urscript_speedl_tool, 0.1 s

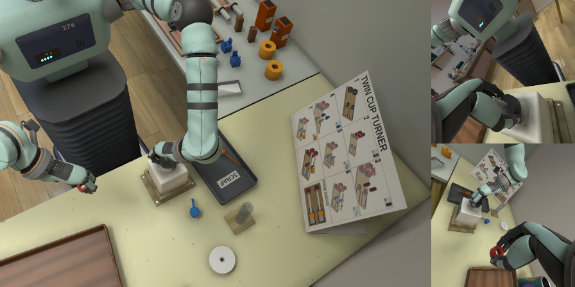R -233 727 274, 1 100 0, 99 -1 -17, 17, tips 13 23 105, 18 54 106, 4 53 106. L -50 821 392, 0 100 1, 96 0 -28, 35, tips 19 -15 104, 16 -64 105, 1 -61 105. Base. Camera 973, 9 87 48, 99 -10 0

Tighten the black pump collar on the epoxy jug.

speedl(in_tool([-0.004, -0.002, 0.001, 0.00, 0.00, 0.00]), a=5) # right
rq_move(248) # right
set_thumb([0.000, 0.000, 0.000]) # right
set_index([0.000, 0.000, 0.000]) # right
set_middle([0.000, 0.000, 0.000]) # right
speedl(in_tool([-0.007, -0.001, -0.007, 0.02, -0.05, 1.09]), a=5) # left
rq_move(194) # left
set_thumb([-0.015, 0.000, 0.000]) # left
set_index([0.000, 0.000, 0.000]) # left
set_middle([0.000, 0.000, 0.000]) # left
set_base([0.000, 0.000, 0.00])
